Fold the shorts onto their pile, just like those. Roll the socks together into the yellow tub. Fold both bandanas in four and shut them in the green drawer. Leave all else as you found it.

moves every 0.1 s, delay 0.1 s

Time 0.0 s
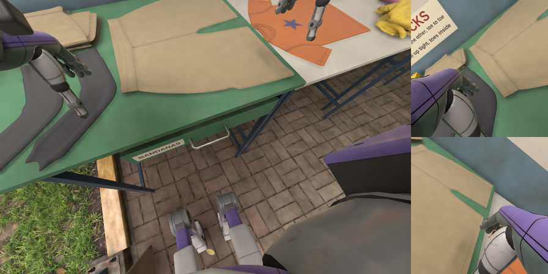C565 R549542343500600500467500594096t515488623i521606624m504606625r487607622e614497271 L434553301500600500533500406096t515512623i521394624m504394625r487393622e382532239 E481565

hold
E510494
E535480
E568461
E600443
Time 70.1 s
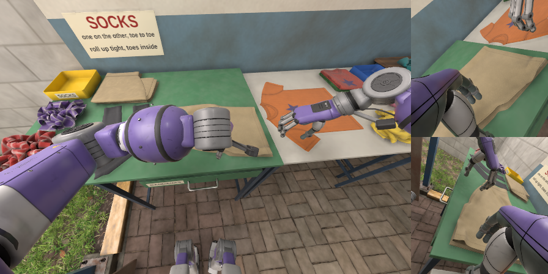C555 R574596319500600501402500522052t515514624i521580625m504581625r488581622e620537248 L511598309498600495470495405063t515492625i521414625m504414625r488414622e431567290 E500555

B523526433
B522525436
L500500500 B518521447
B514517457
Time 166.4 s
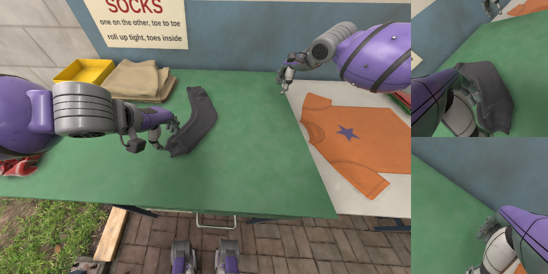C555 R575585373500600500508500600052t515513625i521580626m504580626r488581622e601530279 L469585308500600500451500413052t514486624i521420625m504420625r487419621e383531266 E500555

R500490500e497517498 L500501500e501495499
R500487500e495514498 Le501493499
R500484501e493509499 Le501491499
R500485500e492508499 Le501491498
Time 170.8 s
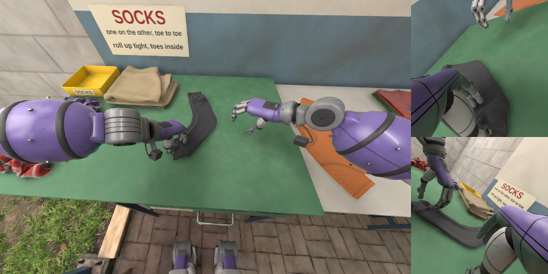C555 R529591327467592522425460552052t515513625i521580626m504580626r488581622e612559249 L473605314500600500441500419040t515478624i521425625m504423625r488423621e388539272 E500555

R496502488 L500511500t500504500i500499500
R496501488500499501500 L500508500
R496501487500498501500 L500505500t500498500i500503500m500502500r500503500
R496502487 L500503500t500496500i500502500m500501500r500506500
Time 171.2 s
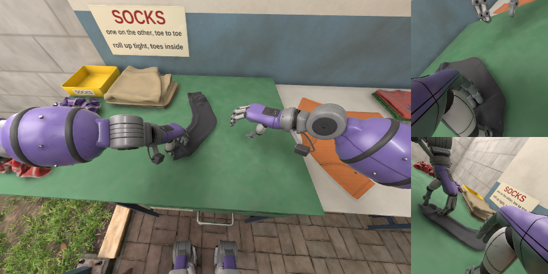C555 R528592322466591523424459551052t515513625i521580626m504580626r488581622e614558247 L473609314500600500441500419044t515482624i521424625m504424625r488423621e388542272 E500555

R495502488501499501500 L500503500t501490499i500504500m500502500
R496502488501499501500 L500503500t501484497i500508499m500504500r500504500
R496501489 L501503501t501484496i500510498m500505499
R497501493500499500500 L501503501t501488497i500510498m500506499r500503500
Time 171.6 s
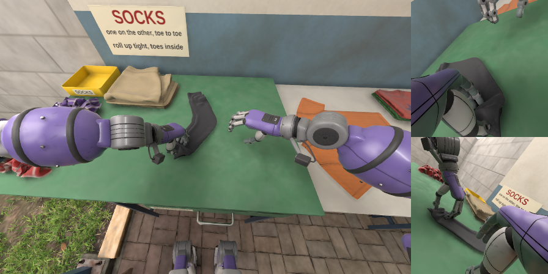C555 R526593316465591523424458549052t515513625i521580626m504580626r488581622e615557244 L473609314501600501441501419026t516469623i521429625m504427624r488429621e388542272 E500555

R499500498 L501502501t500493498i500507499m500505500r500504500
L501502502t500495499i500506499r500504500
L502502502m500503500r500504500
L502501502t500496499i500505499m500503500r500504500
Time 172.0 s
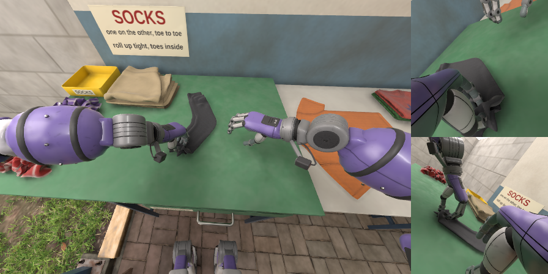C555 R526593315465591523423458548052t515513625i521580626m504580626r488581622e615556243 L474609315500600501441501419009t516460620i521437623m504434623r488434621e389542273 E500555

L502501502
L502501503t500497500i500504500m500501501r500502500e503497505
L502501503t500496500m500501501r500502500
L502501502i500503500m500501501r500502500
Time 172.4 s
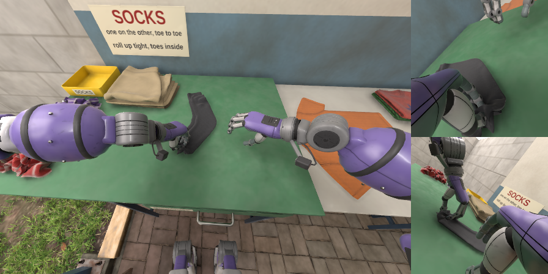C555 R526593315465591523423458548052t515513625i521580626m504580626r488581622e615556243 L475609316500600500441500419004t516459621i521441623m504438623r488438621e390542274 E500555

L502501502t501494498i500504499m500502500r500503500
L502501502t501493498i500505499m500502500r500503500
L501501502
Li499505499r500502500
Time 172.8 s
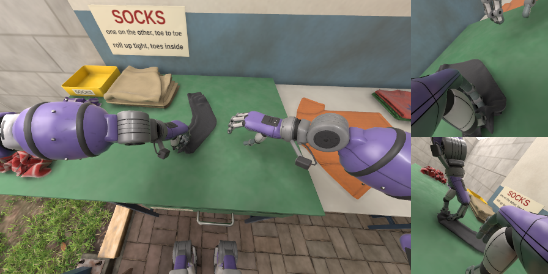C555 R526593315465591523423458548052t515513625i521580626m504580626r488581622e615556243 L475609317500600500441500419002t516458621i521442624m504441623r488441621e391541275 E500555

L500502501t500492497i499506498m500501500
Lm500502500
Lt501492497r500501500
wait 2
Lr500501500
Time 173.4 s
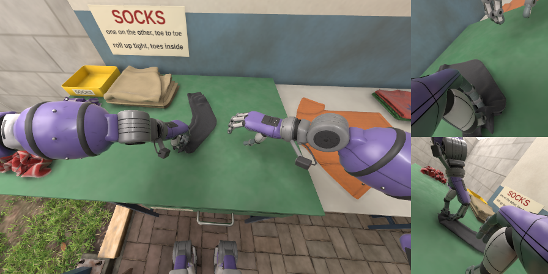C555 R526593315465591523423458548052t515513625i521580626m504580626r488581622e615556243 L476609317500600500441500419001t516458622i521442624m504442623r488443621e391541275 E500555

hold
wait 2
L500496502496500503500i500507498
L501490503492500506500
L502488503491500507500
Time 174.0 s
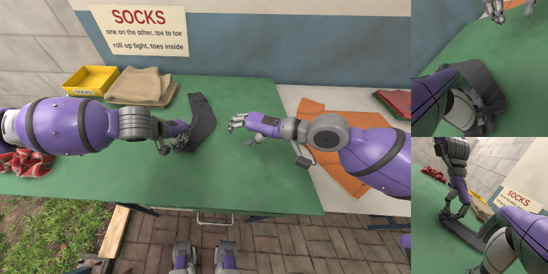C555 R526593315465591523423458548052t515513625i521580626m504580626r488581622e616556243 L475608318497600496441495420001t516458622i521442624m504442624r488444621e392540276 E500555

L502489502491500507500t501491497m500501500
L502491503490500507500
L503493503490500507500
L504496504489500508500i499508498m500502500r500501500
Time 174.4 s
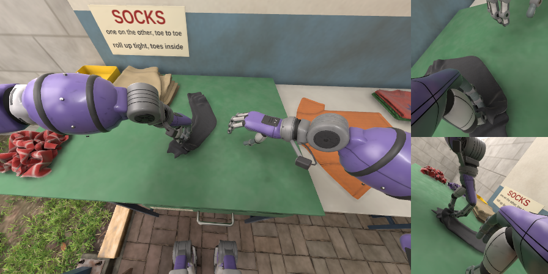C555 R526593315465591523423458548052t515513625i521580626m504580626r488581622e615556243 L476603318487598482442478421000t516457622i521442624m504442624r488444621e397535283 E500555

L504498506488500509500
L504499507488500509500t501491496
L505499507488500510500t501490496i500508497m500502499r500501500
L506500507488500510500
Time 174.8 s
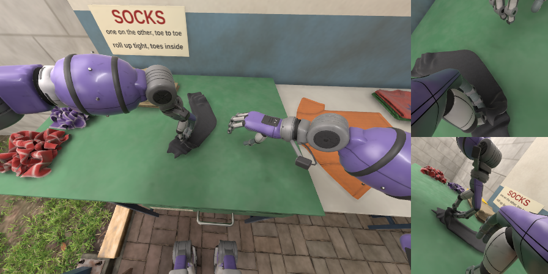C555 R526593315465591523423458548052t515513625i521580626m504580626r488581622e615556243 L477602320475590465446457427000t516458622i520442625m504443624r488445621e407532290 E500555

L506500508488500509500e530496516
L505501508488500509500e531497514
L505501507488500509500
L504502505491500507500
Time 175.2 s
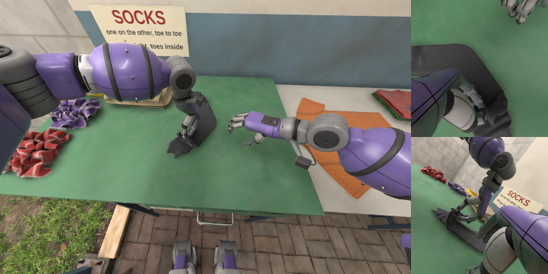C555 R526593315465591523423458548052t515513625i521580626m504580626r488581622e615557243 L479603323463578449454437437000t516458622i521442625m504444624r488446621e420531297 E500555

L504503505494500505500
L503504504496500504500
L503506504496500503500
L502508503495500503500
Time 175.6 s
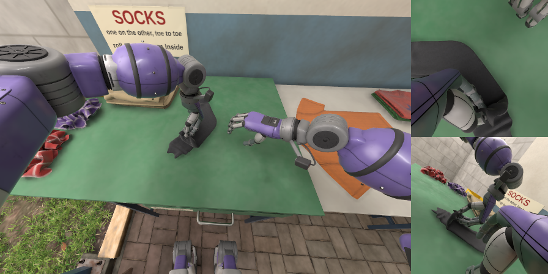C555 R526593315465591523423458548052t515513625i521580626m504580626r488581622e615556243 L481604324457569442459428444000t516458622i521442625m504444624r488446621e429533300 E500555

L502508503495500503500
L501505502
L500502500500500501500
hold
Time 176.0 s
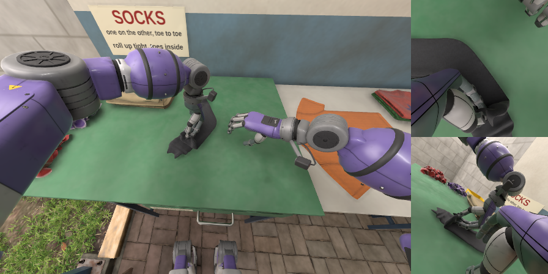C555 R526593315465591523423458548052t515513625i521580626m504580626r488581622e615556243 L481606325455564438462424448000t516458622i521443625m504444624r488446621e434535301 E500555

L500500500
hold
L500499500502500498500t501491497i500507498m500501500
L499497500505500496500
L498496499507500495500t500494498i500505498m500500501r500499500
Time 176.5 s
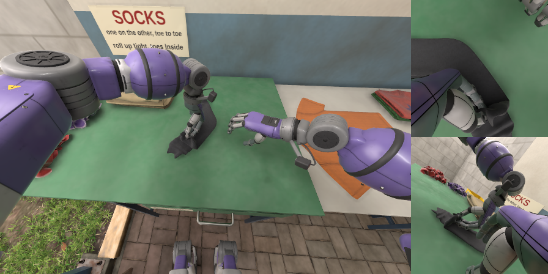C555 R526593315465591523423458548052t515513625i521580626m504580626r488581622e615556243 L481606325456566439461425447000t516458622i521442625m504444624r488446621e434535301 E500555

L498497499507500495500t500501500i499502499m500498500r500496500
L498497499507500495500t499511502i500495501m500493501r500491500
L498497498507500495500t499508502i500498501m500497501r500495500
L498498497506500495500t499512502i500492501m500494501r500493500
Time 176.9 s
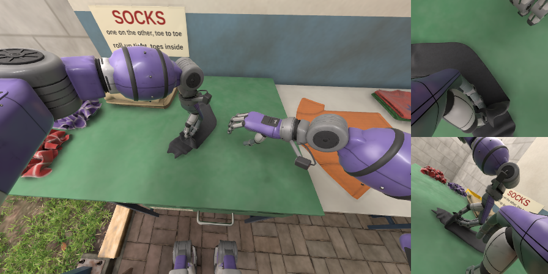C555 R526593315465591523423458548052t515513625i521580626m504580626r488581622e615556243 L481605325461575447456434439005t515461623i521441625m504441624r488441621e426534299 E500555

L498498497506500495500t500503500i500499500m500499500r500499500
L497499497508500494500t500506500i500494500m500494500r500494500e481495493
L496499496509500493500t501500500i500500499m500499500r500499500
L495499495510500493500t500505500i500495500m500495500r500495500
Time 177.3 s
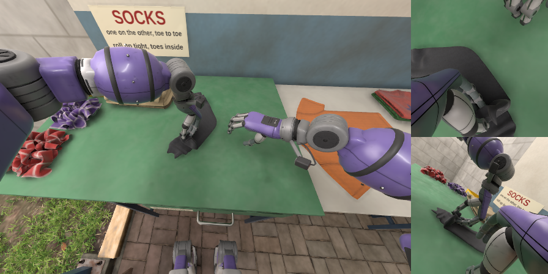C555 R526593315465591523423458548052t515513625i521580626m504580626r488581622e615556243 L480604324467583456451445433020t515470624i521436626m504436625r488436621e418532297 E500555

L495500496510500493500t500501500i500499500m500499500r500499500
L495501495509500492500t500506500i500494500m500494500r500494500
L495502495510500492500t500501500i500499500m500499500r500499500
L495502495510500493500t500506500i500494500m500495500r500495500
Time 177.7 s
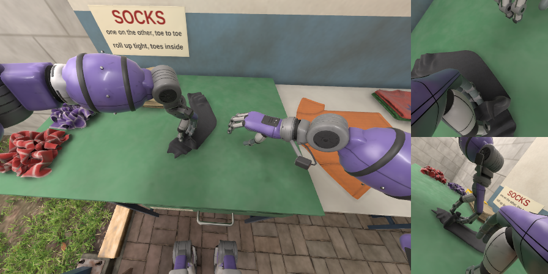C555 R526593315465591523423458548052t515513625i521580626m504580626r488581622e615556243 L478604323477592469445461426027t515474625i521432625m504432625r488431621e408532292 E500555

L496503494509500493500t500501500i500499500m500499500r500499500
L496503494510500492500t500506500i500494500m500494500r500494500
L495504494510500492500t500501500i500499500m500499500r500499500
L496505496509500493500t500506500i500495500m500495500r500494500
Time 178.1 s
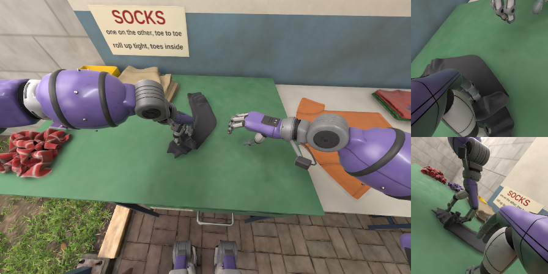C555 R526593315465591523423458548052t515513625i521580626m504580626r488581622e615556243 L477606321488598483442479421036t515478625i521427625m504427625r488427622e399535285 E500555

L497506497509500493500t500501500i500499500m500499500r500499500
L498506497510500493500t500506500i500495500m500494500r500494500
L498506497510500493500t500510500i500490500m500490500r500491500
L499504498506500495500t500512500i500489500m500489500r500489500
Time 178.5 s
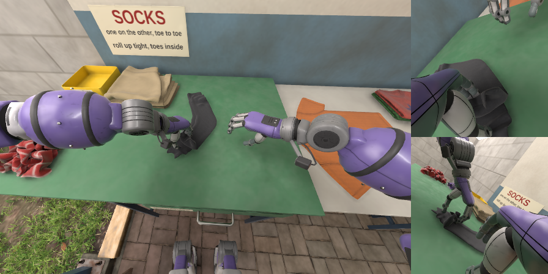C555 R526593315465591523423458548052t515513625i521580626m504580626r488581622e615556243 L476608320498600498441497420044t515482625i521423625m504423625r487423622e393540277 E500555

hold
hold
hold
Lt501501500
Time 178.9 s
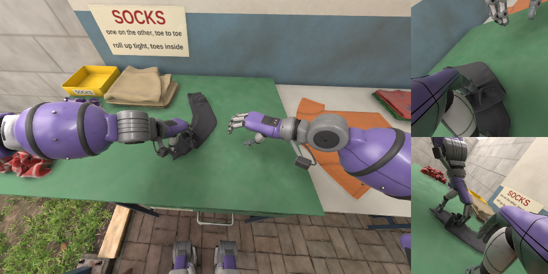C555 R526593315465591523423458548052t515513625i521580626m504580626r488581622e615556243 L476609320503600503441504420066t514494625i521413626m504413625r487412622e391542275 E500555

Lt501499500i500501500m500501500r500501500
L500500501t500497500r500506500
L501500502501500500500t500500499r500502500
L502500502t500496500i500504500m500504500r500503500
L502500502t500494500m500502500r500504500
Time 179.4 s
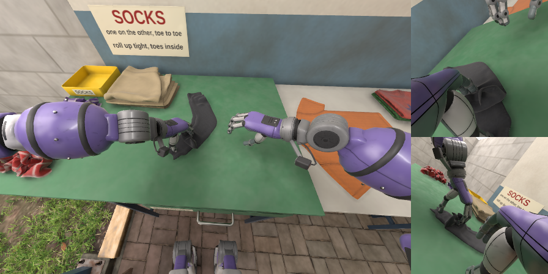C555 R526593315465591523423458548052t515513625i521580626m504580626r488581622e615556243 L476609320503600504441505420064t515493624i521414626m504414625r487415622e391542275 E500555

L502500503t500499500i500501500r500501500
L502500503t500496500i500504500m500505500r500504500
L502500502t500496500i500505500r500504500
L501500502i500505500m500505500r500505500
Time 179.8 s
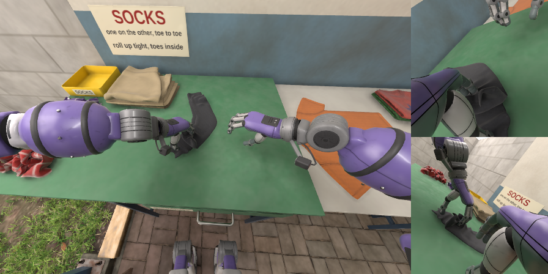C555 R526593315465591523423458548052t515513625i521580626m504580626r488581622e615556243 L477609321503600504441505420055t515488624i521419626m504419625r488419622e392542276 E500555

L501500503t500496500i500505500m500505500r500505500
L502500503501500499500t500496500i500505500m500505500r500504500e503498503
L502500502t500496500i500505500m500505500r500504500
L502500502t500496500i500505500m500505500r500504500
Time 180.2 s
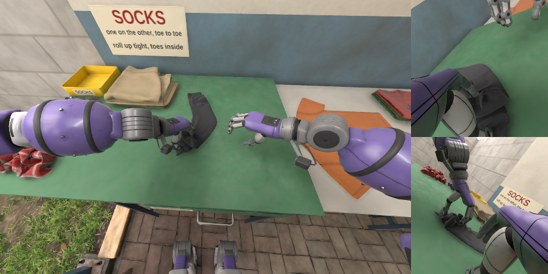C555 R526593315465591523423458548052t515513625i521580626m504580626r488581622e615556243 L478609322503600505441506420043t515483624i521425626m504425625r488425622e392542277 E500555

L502500502t500496500i500505500m500505500r500504500
L501500502t500496500i500504500m500505500r500504500
L501500502t500496500i500504500m500504500r500504500
L502500503t500495500i500504500m500504500r500504500
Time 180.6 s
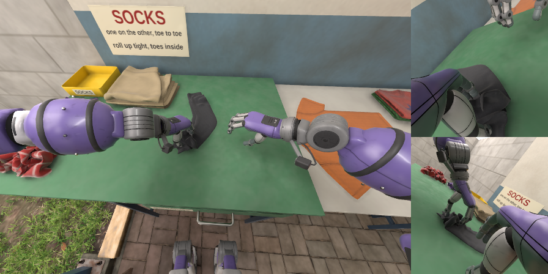C555 R526593315465591523423458548052t515513625i521580626m504580626r488581622e615556243 L478609323504600505441506420033t515479624i521431626m504431625r488430622e393542277 E500555

L502500503t500495500i500504500m500504500r500504500
L502500502t500495500i500504500m500504500r500504500
L502500502501500499500t500495500i500504500m500504500r500504500
L501500502t500495500r500503500
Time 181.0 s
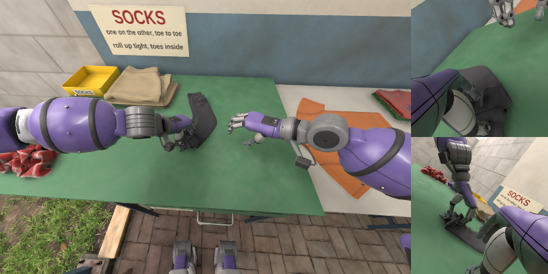C555 R526593315465591523423458548052t515513625i521580626m504580626r488581622e615556243 L479609324504600505441506420022t515473625i521436626m504436625r488435622e394542278 E500555

L501500501t500497499i500502499r500504500
L501500501t500492498i500506498m500503499r500507500
Lt500497500i500503500m500503500r500502500
Lt500498501
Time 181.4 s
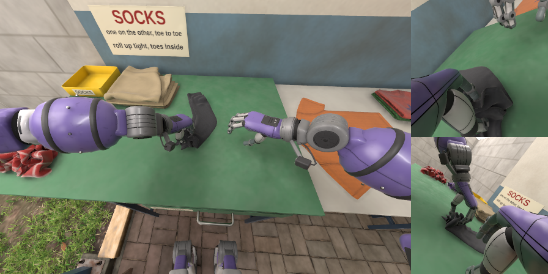C555 R526593315465591523423458548052t515513625i521580626m504580626r488581622e615556243 L479609325504600506441507420012t515467623i521441624m504439625r488442622e394542278 E500555

Lt500498500m500501500r500503500
Lt499500500r500503500
Lt500499500
Lt500493498i500504499m500502499r500503500
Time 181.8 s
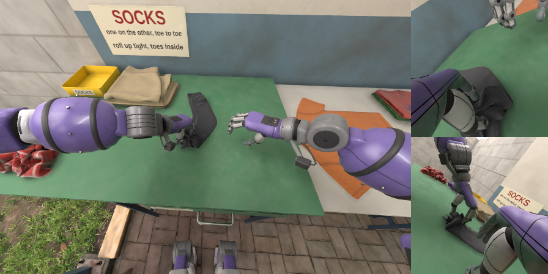C555 R526593315465591523423458548052t515513625i521580626m504580626r488581622e615556243 L480609325504600506441507420010t515466624i521441625m504441625r488444622e394542278 E500555

Lt500497500i500502500m500502500r500499500
Lt500495499i500503499r500502500
Lt500502500i500500501m500500501r500499500
Lt500497499i500502499m500501499r500501500
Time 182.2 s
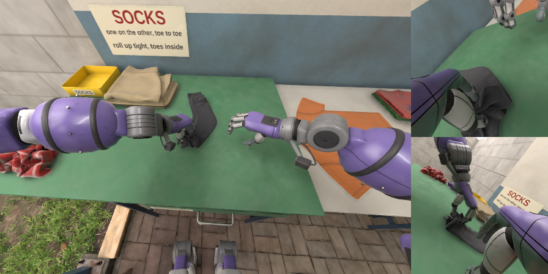C555 R526593315465591523423458548052t515513625i521580626m504580626r488581622e615556243 L480609325504600506441507420006t515463624i521443625m504442625r488445622e394542278 E500555

Lt501491497i499506498m500503498r500503500
Lt500498501i500504500m500504500r500504500
Lt500502501r500506500
Li500499500m500504500r500506500
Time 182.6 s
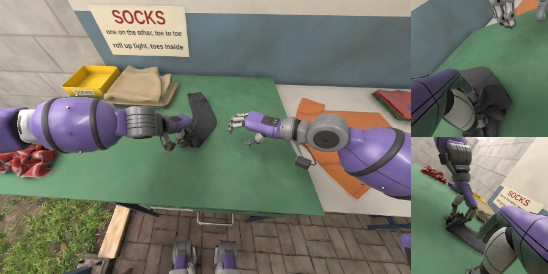C555 R526593315465591523423458548052t515513625i521580626m504580626r488581622e615556243 L479609325504600506441507420005t515464625i521444626m504444625r487448622e394542278 E500555

Lm500506500
Lm500506500
Lm500506500
Lt500492498i500504499m501502498r500499500
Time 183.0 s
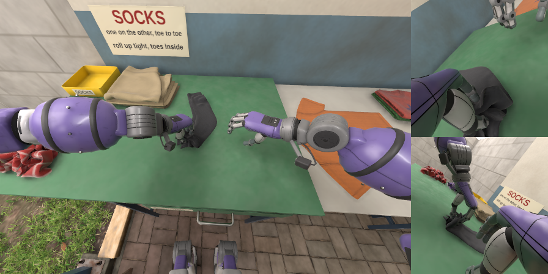C555 R526593315465591523423458548052t515513625i521580626m504580626r488581622e615556243 L480609325504600506441507420006t515466625i521443626m503449626r487453622e394542278 E500555

Lt501483495i500509497m501504497
Lt502476491i499513495m501506496
Lt502475490i499512495m501508496
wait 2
L500495501496500503500
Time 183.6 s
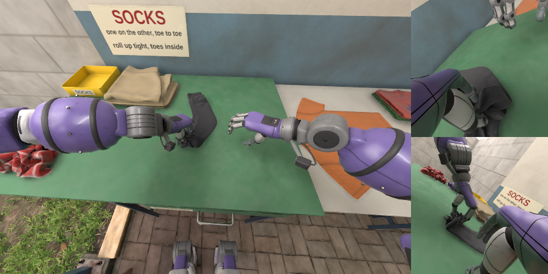C555 R526593315465591523423458548052t515513625i521580626m504580626r488581622e615556243 L479609325504600506441507420002t515463624i521446625m505447626r487452622e394542278 E500555

L501490502493500506500
L502489502492500506500
L502490502491500506500
L502491503491500507500
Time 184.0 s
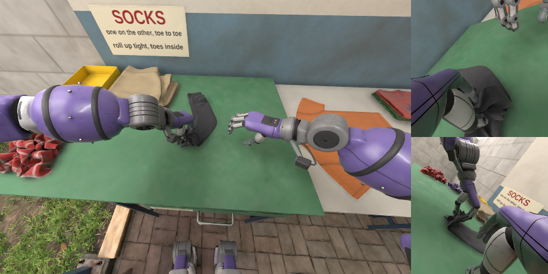C555 R526593315465591523423458548052t515513625i521580626m504580626r488581622e615556243 L480606325498600498441497419002t515463624i521446625m505447626r487452622e397538282 E500555

L502493503491500507500
L503496504489500508500
L504497506488500509500
L505498508487500509500
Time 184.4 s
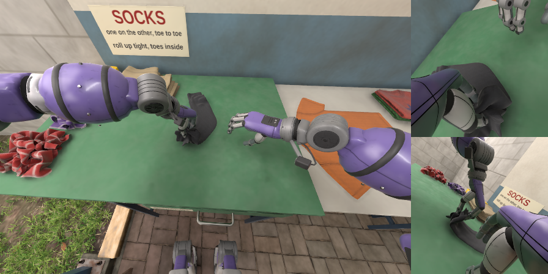C555 R526593315465591523423458548052t515513625i521580626m504580626r488581622e615556243 L480603326487598483442479421002t515463624i521446625m505447626r487452622e403533288 E500555

L506498508487500510500
L507499509487500510500e533493518
L507499509488500509500
L506500508488500510500
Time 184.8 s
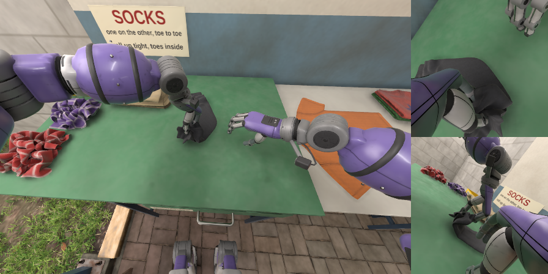C555 R526593315465591523423458548052t515513625i521580626m504580626r488581622e615556243 L482602328474590464447455428002t515463624i521446624m505447626r487452622e416530296 E500555

L505501508488500509500i499511496
L504502507490500507500
L504503505493500506500m500509496
L504505504494500505500r500501500
